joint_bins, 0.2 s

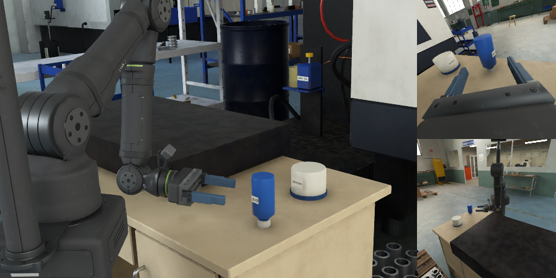R joints 20 69 124 -99 87 13, 220 -307 78, -21 -97 -9, -98 21 0, 90. Camera -909 -367 542, 95 8 -29, 7 -100 -5

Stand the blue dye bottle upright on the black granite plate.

131 129 128 126 129 128 209
